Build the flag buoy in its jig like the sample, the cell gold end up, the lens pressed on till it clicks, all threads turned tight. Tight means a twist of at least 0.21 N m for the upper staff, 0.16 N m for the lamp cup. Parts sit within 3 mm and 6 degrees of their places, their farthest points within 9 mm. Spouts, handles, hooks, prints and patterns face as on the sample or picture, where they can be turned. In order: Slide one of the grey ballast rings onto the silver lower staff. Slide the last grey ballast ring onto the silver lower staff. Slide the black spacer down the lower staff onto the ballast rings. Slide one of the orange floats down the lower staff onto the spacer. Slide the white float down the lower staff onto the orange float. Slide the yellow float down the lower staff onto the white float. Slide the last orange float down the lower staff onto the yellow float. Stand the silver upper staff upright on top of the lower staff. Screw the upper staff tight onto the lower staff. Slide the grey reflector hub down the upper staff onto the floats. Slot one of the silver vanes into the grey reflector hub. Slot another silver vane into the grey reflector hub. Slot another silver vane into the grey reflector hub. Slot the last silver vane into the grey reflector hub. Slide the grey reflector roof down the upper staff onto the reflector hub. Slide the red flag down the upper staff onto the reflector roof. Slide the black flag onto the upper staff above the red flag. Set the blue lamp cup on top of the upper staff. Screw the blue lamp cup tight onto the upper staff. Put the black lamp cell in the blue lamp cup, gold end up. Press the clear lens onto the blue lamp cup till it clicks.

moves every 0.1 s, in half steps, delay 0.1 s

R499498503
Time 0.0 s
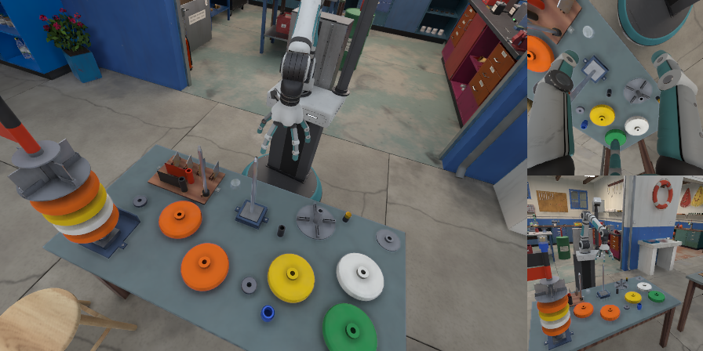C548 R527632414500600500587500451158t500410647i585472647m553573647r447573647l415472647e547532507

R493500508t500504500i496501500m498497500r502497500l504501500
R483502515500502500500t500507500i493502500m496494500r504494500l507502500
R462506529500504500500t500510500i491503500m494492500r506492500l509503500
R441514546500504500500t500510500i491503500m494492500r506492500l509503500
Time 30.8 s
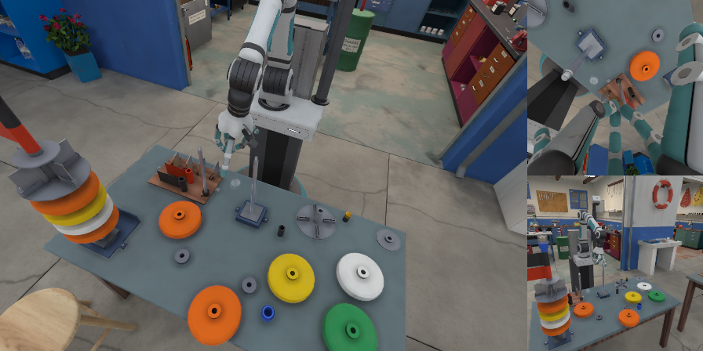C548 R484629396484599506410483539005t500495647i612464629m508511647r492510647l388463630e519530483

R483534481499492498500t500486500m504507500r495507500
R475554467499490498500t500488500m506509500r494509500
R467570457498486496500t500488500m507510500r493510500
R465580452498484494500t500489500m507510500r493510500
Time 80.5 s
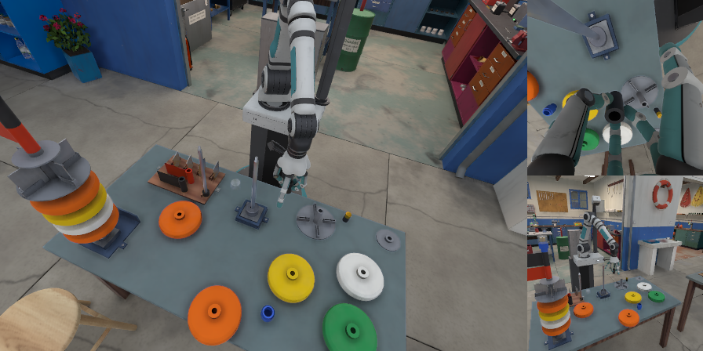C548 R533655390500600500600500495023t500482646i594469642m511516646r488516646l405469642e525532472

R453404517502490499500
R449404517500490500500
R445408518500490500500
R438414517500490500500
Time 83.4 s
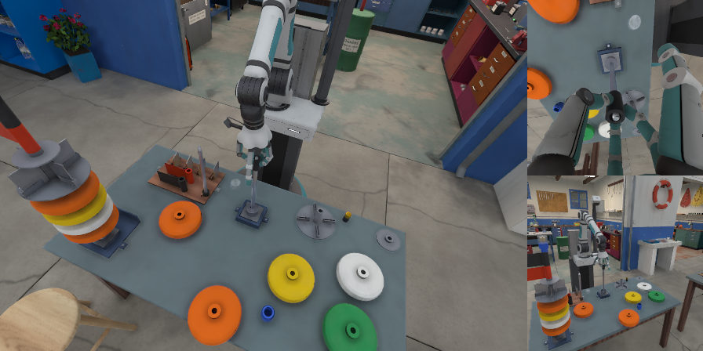C548 R505642397512599502599488510023t500482646i593469643m512516646r488517647l406470643e520530483

R494524500502500469500t500503499m497498498
R494524500502500469500t500501500i503500499m497498499r502495498l498499499
R492524501502500469500i504499498l496499498
R492524501503500466500i504499498
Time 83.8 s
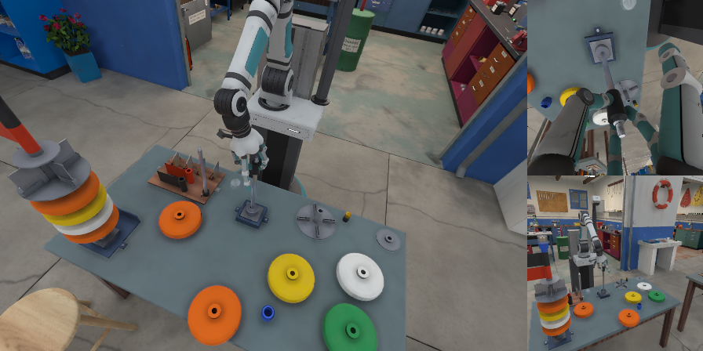C548 R504648396537593504592463510025t500482646i596469642m512518647r487517647l404469642e513533472

R494526502504500468500i503499498m497496497r504495497l497499498
R494536502503500471500t500502499m496494497
R494548502503500475500i500500499
R497566503500500485500i499500500r505494496l500500501
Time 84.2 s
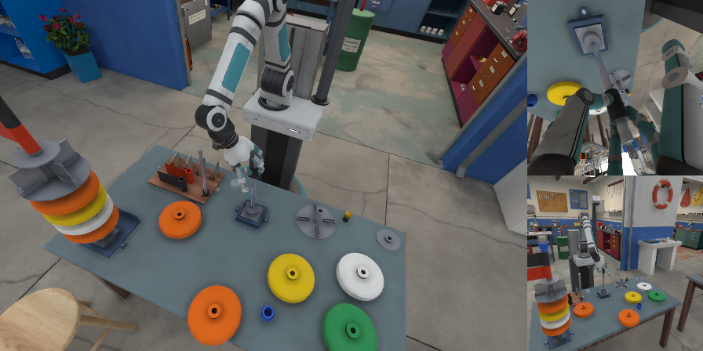C548 R504656396556583506582444509026t500482645i598468640m513519648r487518648l402468640e505538462

R499582503l501500501
R499588503t500500501i501500500l501500500
R499590503
R499590503r505494496l498499499
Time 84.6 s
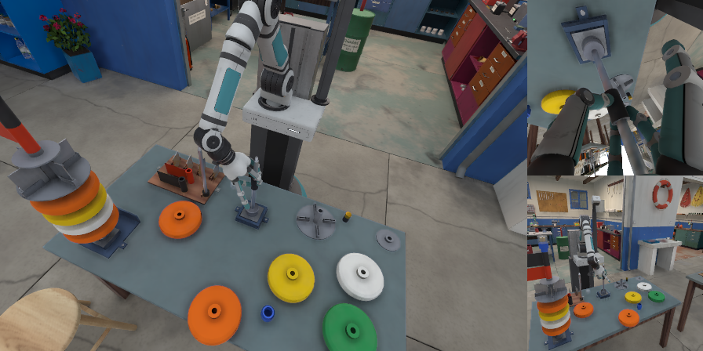C548 R504674396557582506581442509027t500482646i598468640m513519648r487519648l403468641e499545451

R499590503
R499586503m494492496r506493496
R499582503t500502499i499500500m494492495l502501501
R499570503500500500500i498501501r507493495
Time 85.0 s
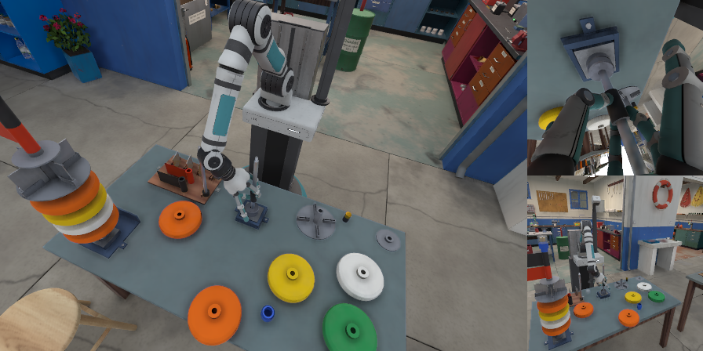C548 R504691396557582506581442509027t500482646i598468640m513519648r487519648l400467640e494552442

R499554503i497501502l503501502
R499532503i497501502m495493496r507493496l503501502
R499516503l503501502
R499506503
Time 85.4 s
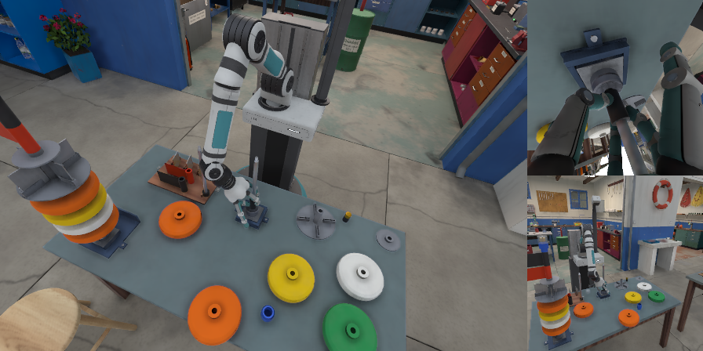C548 R504701396557582506581442509026t500482646i595469642m513519648r487519647l404469642e491560436

R499502503
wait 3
Rt500501500m497496498r504497498
Rt500501500m499500500r500500501
Rt500499500m500501500r500501500
R499498503
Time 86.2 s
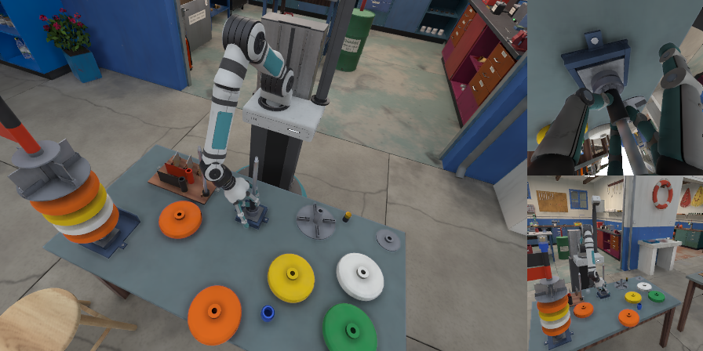C548 R503702396557582506581443509028t500482646i595469643m513520648r487520648l405469643e491561436

R501488502t500498500m501500499r500500499
R499476503t500498500m501501499r500501499
R494460500t500495500i501500499m503504499r497504499l499500499
R483452501t500491500i509497494m504505499r495506498l491497494
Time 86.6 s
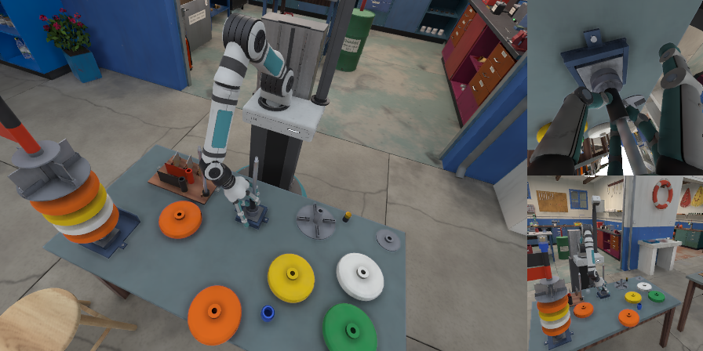C548 R503699397557582506581442509031t500479646i595469643m514521648r486521648l405469643e491559437

R460460497t500489500i513496492m505506499r493508498l487496491
R442476496t500492501i514495490r496504500l488496491
R442488496i509497492m502502500r499501501l490497492
R455494497i505498495
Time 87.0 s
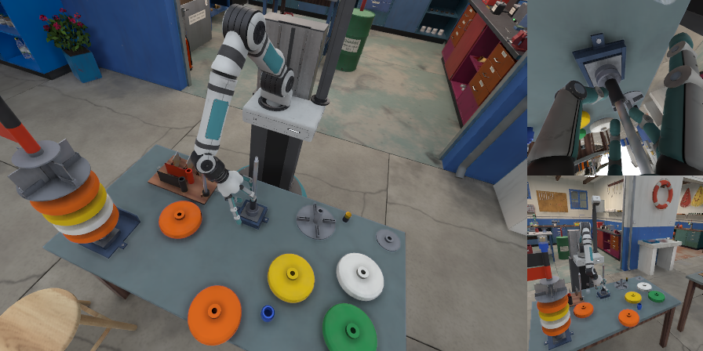C548 R496692396557582506581442509049t500469646i607466635m519526647r480528646l394466635e490556441

R473496498i503499497r501499500
R485496500l498499498
R492498501i502499499
R496498502
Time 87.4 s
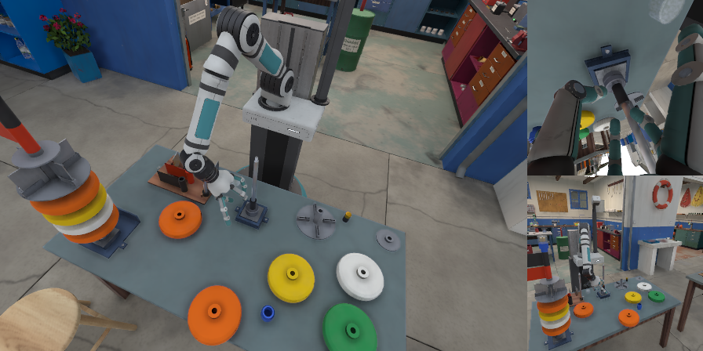C548 R489691395558582506581442509050t500467647i612464630m519527647r480527647l388464630e487557441

hold
hold
hold
R497500488499500503500t500497500m502502500r498502500
R494502470497498508500t500493500m504505500r496505500
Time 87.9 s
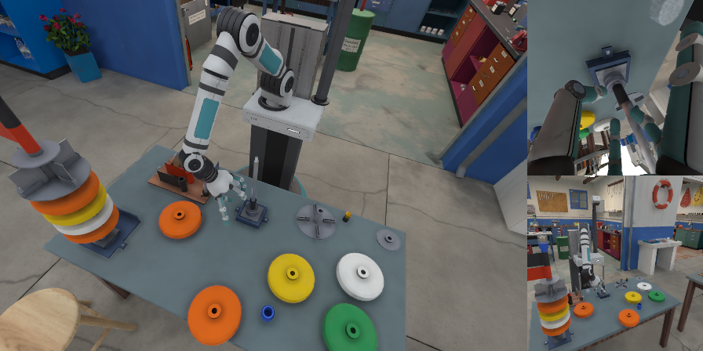C548 R489691395557582506581442509050t500467647i613463629m519527647r480527647l387463629e486558441

R491504441493498516500t500490500m506508500r495508500
R489506416490496524500t500489500m506509500r494509500
R494506401487496527500t500489500m507509500r493509500
R500508394486496530500t500490500m507509500r493509500
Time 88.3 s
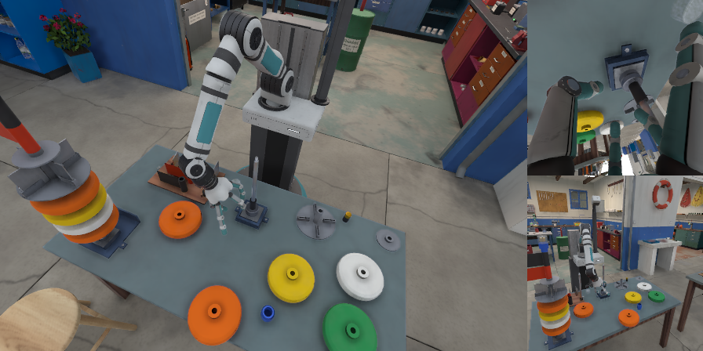C548 R487692383548587504586451513069t500457647i613463629m525534647r475534647l387463629e489559438

R502508391486496530500t500490500m507509500r493509500
R504508390484496530500t500489500m507509500r493510500
R502508391484496530500t500489500m507510500r493510500
R503508393484494530500t500489500m507510500r493510500
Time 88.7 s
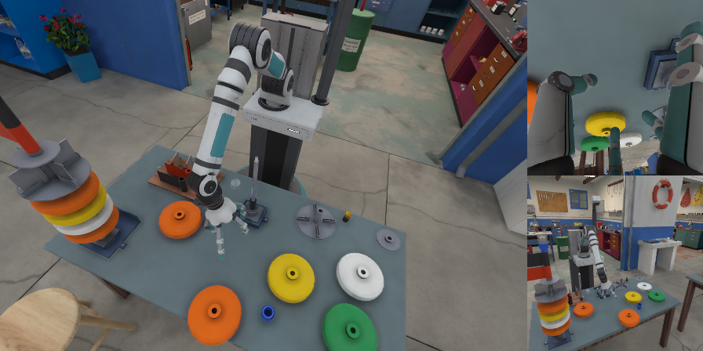C548 R486695360529596496594472519096t500444647i613463629m533545647r467545647l387463629e496564430

R503508393484494530500t500490500m506509500r494509500
R505510392484496528500
R502510391484496528500
R503510393484496528500
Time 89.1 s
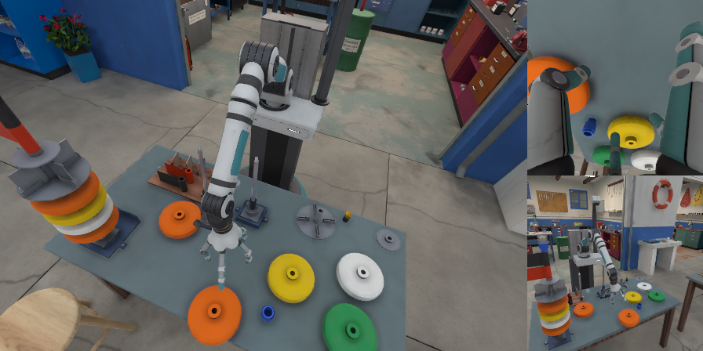C548 R487697336508599487597495525122t500431647i613463629m540556647r460556647l387463629e503572422

R502508395484496528500
R503508403483496527500
R501508419486496523500
R501506439488498518500
